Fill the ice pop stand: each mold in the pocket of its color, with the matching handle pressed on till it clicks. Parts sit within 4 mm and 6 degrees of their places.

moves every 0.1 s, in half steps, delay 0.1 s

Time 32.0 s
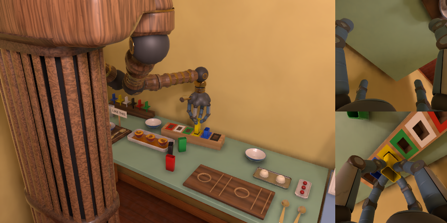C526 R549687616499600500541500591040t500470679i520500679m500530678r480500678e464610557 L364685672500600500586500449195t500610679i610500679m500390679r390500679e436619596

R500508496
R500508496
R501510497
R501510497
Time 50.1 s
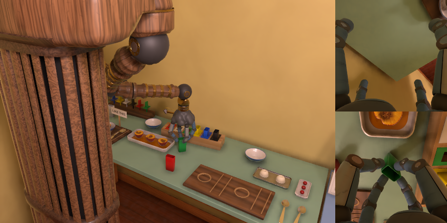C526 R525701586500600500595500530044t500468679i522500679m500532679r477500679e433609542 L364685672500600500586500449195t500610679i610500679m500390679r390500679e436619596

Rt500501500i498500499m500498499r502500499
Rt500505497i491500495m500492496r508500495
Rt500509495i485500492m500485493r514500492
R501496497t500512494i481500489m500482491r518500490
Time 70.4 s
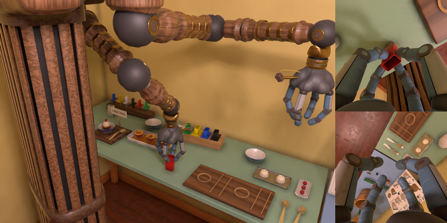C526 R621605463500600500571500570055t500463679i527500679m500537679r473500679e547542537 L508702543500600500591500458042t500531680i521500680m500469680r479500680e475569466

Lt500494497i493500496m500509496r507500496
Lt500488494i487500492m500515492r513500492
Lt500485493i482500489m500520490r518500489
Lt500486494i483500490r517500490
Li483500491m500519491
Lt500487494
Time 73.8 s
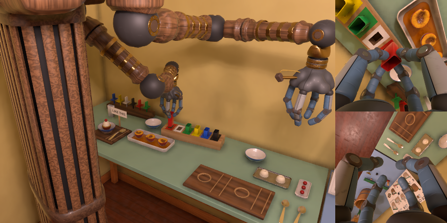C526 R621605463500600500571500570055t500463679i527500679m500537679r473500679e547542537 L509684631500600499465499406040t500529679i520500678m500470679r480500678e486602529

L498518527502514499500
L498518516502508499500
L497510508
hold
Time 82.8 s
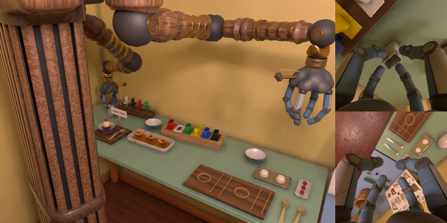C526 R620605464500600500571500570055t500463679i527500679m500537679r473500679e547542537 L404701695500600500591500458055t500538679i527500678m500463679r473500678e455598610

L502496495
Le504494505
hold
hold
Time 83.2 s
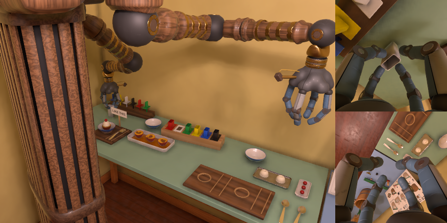C526 R620605464500600500571500570055t500463679i527500679m500537679r473500679e547542537 L404701695500600500591500458055t500538679i527500678m500463679r473500678e456598610

Lt500496500i496500500m500504500r503500500
Lt500495500m500505500r504500500
Lt500495500i496500500
Lt500495500i496500500m500505500r504500500
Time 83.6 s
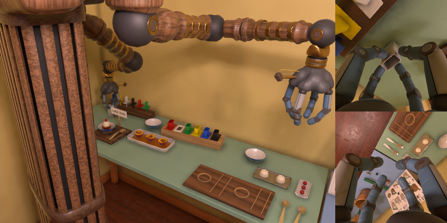C526 R620605464500600500571500570055t500463679i527500679m500537679r473500679e547542537 L404701695500600500591500458047t500534679i524500679m500467679r476500678e456598610

Lt500495500i496500500m500505500r504500500
Lt500500499i495500500m500501500r504500500
L499498498t500501499i499500500m500500499r502500500
Lt500494498i494500497m500508497r506500497
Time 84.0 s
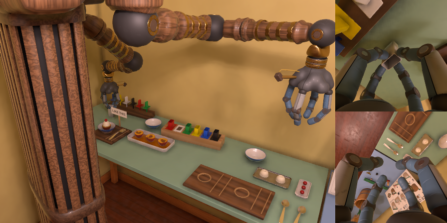C526 R620605464500600500571500570055t500463679i527500679m500537679r473500679e547542537 L404701695500600500591500458044t500532679i521500679m500468680r478500679e456598611

Lt500489496i487500493m500515494r512500493
Lt500486495i482500490m500520491r517500490
L499488498i483500490
L499468498
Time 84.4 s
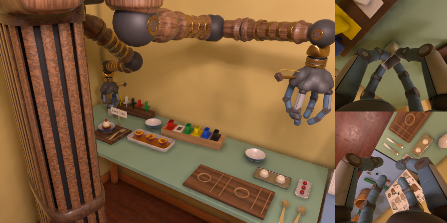C526 R620605464500600500571500570055t500463679i527500679m500537679r473500679e547542537 L404701695500600500591500458040t500530679i520500678m500470679r480500678e456597611

L504446494500502500500t500488494
L511426491500504500500i484500491
L525416483500510500500e546476485
L542414472500516500500e556476473
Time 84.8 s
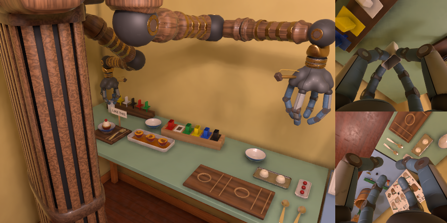C526 R620604464500600500571500570055t500463679i527500679m500537679r473500679e547542537 L406688694500600501589500455040t500529679i520500678m500470679r480500678e464594608

L561420464498522501500
L571430458498528501500
L580444452498530501500
L585454450498532501500e553496435
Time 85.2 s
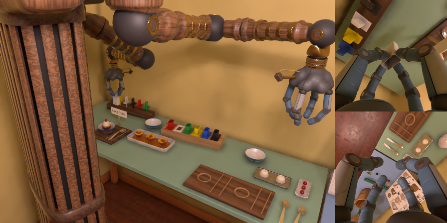C526 R620605464500600500571500570055t500463679i527500679m500537679r473500679e547542537 L420671686500600501580501440040t500529679i520500678m500470679r480500678e477592596

L587462449498534501500e549494434
L591468447497534499500
L593474446497534499500
L593480446497536499500
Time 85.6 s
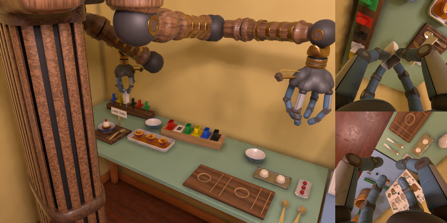C526 R620605464500600500571500570055t500463679i527500679m500537679r473500679e547542537 L440663675500600501562501421040t500529679i520500678m500470679r480500678e487592579

L592484445497536499500
L592488445498536501500e524500427
L593492446500536500500t500487494i485500491r515500492e521498431
L593496446499534498500e516500433
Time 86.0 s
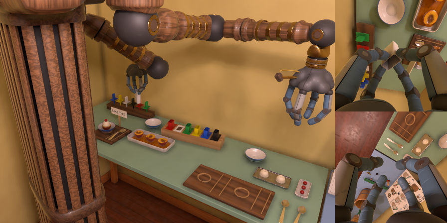C526 R620605464500600500571500570055t500463679i527500679m500537679r473500679e547542537 L461660663499600501537501407040t500529679i520500678m500470679r480500678e492593561

L591500447497534499500e509502438
L591504447497536499500e506504441
L591508447499536498500e502504443
L591512449500536500500e500504448
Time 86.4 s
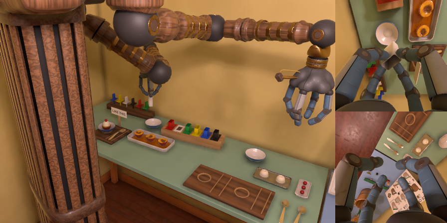C526 R621605463500600500571500570055t500463679i527500679m500537679r473500679e547542537 L482661651500600500511500401040t500529678i520500678m500470679r480500678e493594546

L590516450500534500500e498504453
L587522449499534498500e496506458
L585530450499534498500e494506466
L583538450499532498500
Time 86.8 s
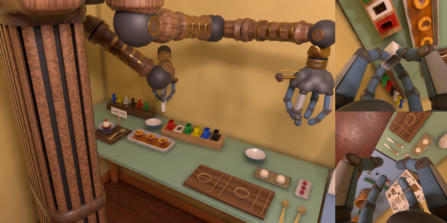C526 R621605463500600500571500570055t500463679i527500679m500537679r473500679e547542537 L503665640500600501484501401040t500529678i520500678m500470679r480500678e492596535

L577544455499530498500
L566550462499526498500
L549554471499520498500
L531554481499514498500
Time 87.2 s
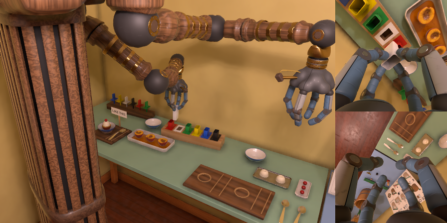C526 R621605463500600500571500570055t500463679i527500679m500537679r473500679e547542537 L520676630499600500463500407040t500529678i520500678m500470679r480500678e489599530

L517546489499508498500i486500492r515499492e495506509
L505534496
L499520498
hold
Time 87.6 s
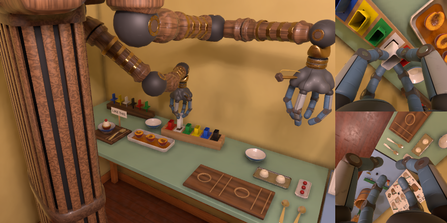C526 R621605463500600500571500570055t500463679i527500679m500537679r473500679e547542537 L523686628499600500458500409040t500529678i520500678m500470679r480500678e488601531

hold
L496498502
hold
L496500502
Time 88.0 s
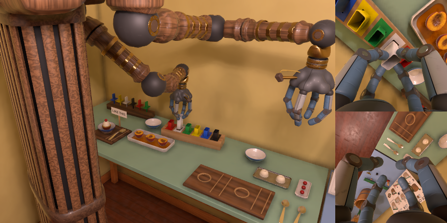C526 R621605463500600500571500570055t500463679i527500679m500537679r473500679e547542537 L523686628500600500458500409040t500529678i520500678m500470679r480500678e487601531

L494500502
L493502503
L494504502
L497508499t500486493i486499493m500520490r514500493
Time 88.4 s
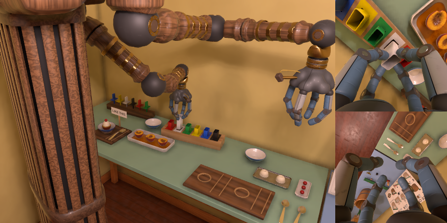C526 R621605463500600500571500570055t500463679i527500679m500537679r473500679e547542537 L523687629500600500458500409040t500529678i520500678m500470679r480500678e487601532

L497510499
L497510499
L496512502
L498498501
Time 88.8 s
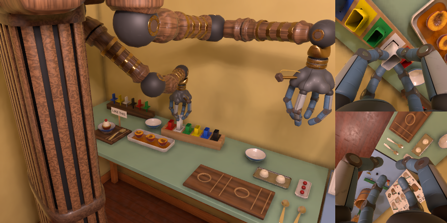C526 R620605463500600500571500570055t500463679i527500679m500537679r473500679e547542537 L523688629500600500458500409040t500530679i520500678m500471678r480500678e487602532

hold
hold
hold
hold
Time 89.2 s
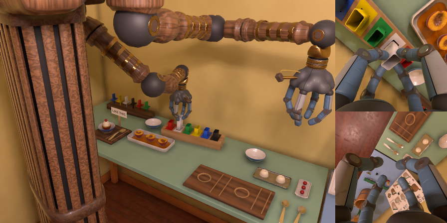C526 R621605464500600500571500570055t500463679i527500679m500537679r473500679e547542537 L523688629500600500458500409040t500530678i520500678m500470678r480500678e487602532

hold
hold
L498496501
L498494501
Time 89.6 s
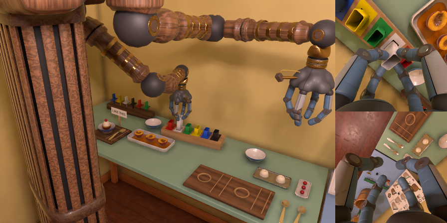C526 R621605463500600500571500570055t500463679i527500679m500537679r473500679e547542537 L523687629500600500458500409040t500530678i520500678m500470678r480500678e487602532

L497494499498500501500
L497498499496500502500
hold
L496502502
